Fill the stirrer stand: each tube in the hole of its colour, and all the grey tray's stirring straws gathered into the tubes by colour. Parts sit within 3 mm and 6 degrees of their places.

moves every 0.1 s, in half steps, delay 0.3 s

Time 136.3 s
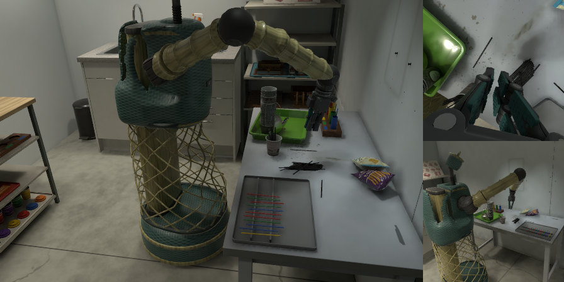C527 R599662582480597510509512401011e515549528

R448520401496506522500e474520472
R450522402496506522500e475520474
R450522402496506522500e478520478
R450522402496506522500e482522479
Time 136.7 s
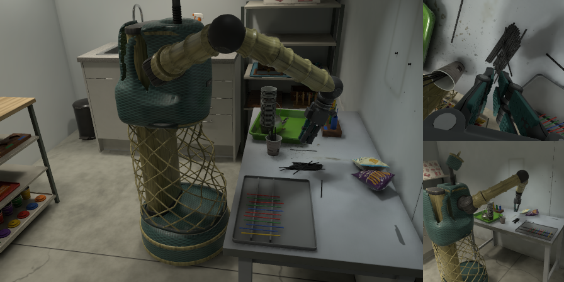C527 R590665563468594511504512401011e510551522

R450522402496508522500e486524480
R447524403496508524500e493524485
R447526403495508526500e500530487
R448526407496508528500e506534489
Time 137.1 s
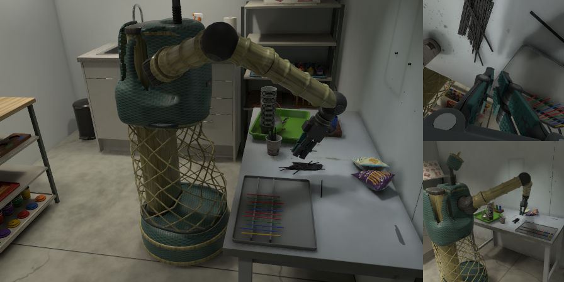C527 R579670542454588511497511401011e504556517

R450526413496508530500e515536495
R454524425495508532500e523540500
R461522442495508532500
R472518460496508528500
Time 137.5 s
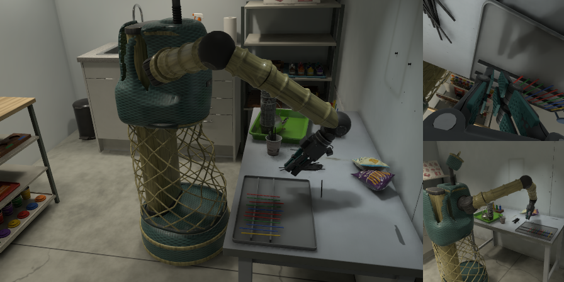C527 R566676519437577514488508401011e504564513

R479514476496506524500
R486510491496504518500
R494504498497502509500
hold
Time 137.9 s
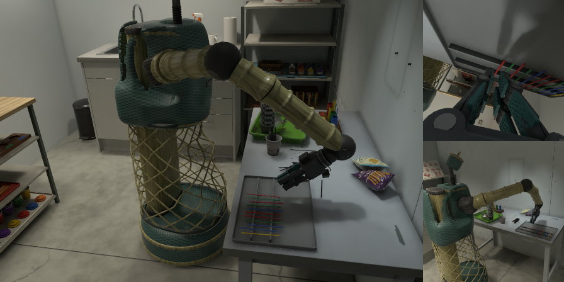C527 R559680508425564517481503402011e508570514

R501498503
hold
hold
R490514503
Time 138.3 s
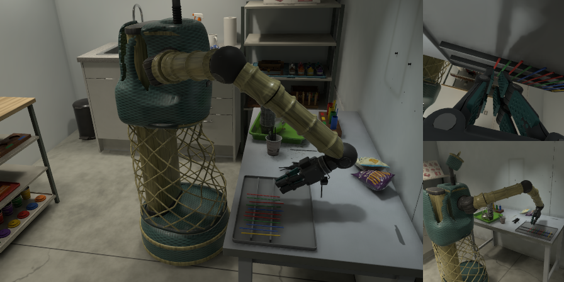C527 R557681507420557517479500402011e511573515

R482530509
R480536508
R486530504
R493518502e496512494
